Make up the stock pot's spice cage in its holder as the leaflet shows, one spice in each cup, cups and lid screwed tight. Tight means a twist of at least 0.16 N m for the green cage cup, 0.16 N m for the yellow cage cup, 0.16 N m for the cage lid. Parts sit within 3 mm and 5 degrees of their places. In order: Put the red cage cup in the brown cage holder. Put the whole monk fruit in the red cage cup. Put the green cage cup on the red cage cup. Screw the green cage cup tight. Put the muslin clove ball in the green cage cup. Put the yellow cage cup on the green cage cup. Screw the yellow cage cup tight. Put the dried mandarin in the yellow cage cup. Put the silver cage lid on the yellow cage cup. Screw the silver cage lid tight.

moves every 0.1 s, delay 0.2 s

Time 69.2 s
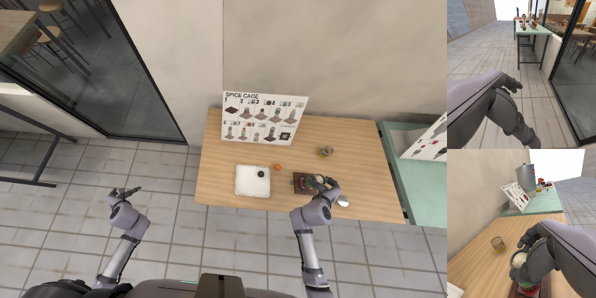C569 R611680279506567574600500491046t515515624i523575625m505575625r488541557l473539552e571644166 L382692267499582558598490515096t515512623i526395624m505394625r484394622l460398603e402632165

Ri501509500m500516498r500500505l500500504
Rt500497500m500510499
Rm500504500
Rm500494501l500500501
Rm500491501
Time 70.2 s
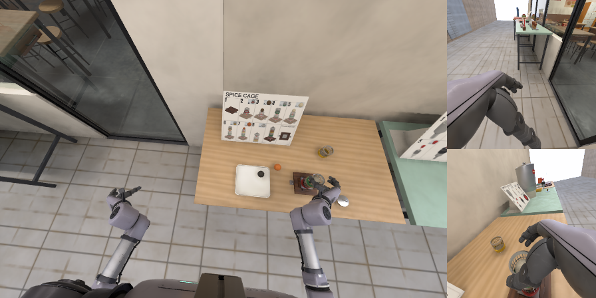C569 R611680279506567574600500491072t515504624i524590625m505590625r489541566l473538559e571644166 L382692267499582558598490515096t515512623i526395624m505394625r484394622l460398603e402632165

hold
R499499499
hold
R500500500
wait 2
R504491505498496500500
R510483512494491500500
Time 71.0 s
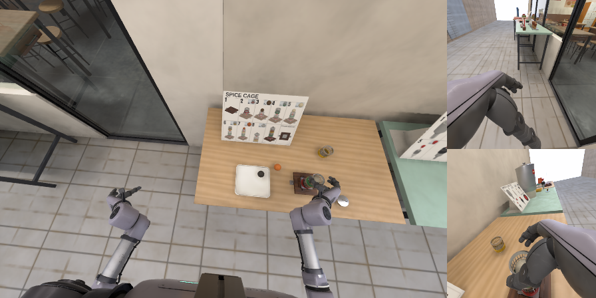C569 R611680279506567574600500491071t515504624i524590625m505590625r489541566l473538559e571644166 L382692267499582558598490515096t515512623i526395624m505394625r484394622l460398603e402632165

R522490526487480499500
R531502540480469497500
R536505547477464494500
R536506548478464492500
R533508546480465489500
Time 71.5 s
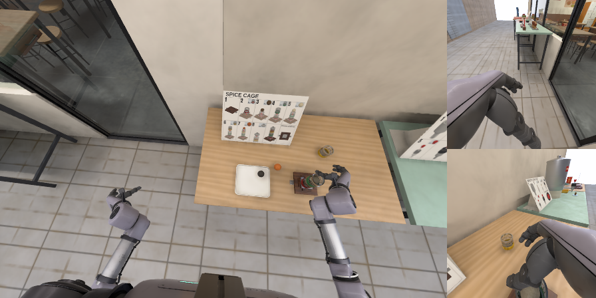C569 R623678295483585550594499534071t515504624i524590625m505590625r489541566l473538559e597638180 L382692267499582558598490515096t515512623i526395624m505394625r484394622l460398603e402632165

R532508545481465486500
R531508545484465484500
R529509544486466483500
R522508536490472484500
R514506525494481488500
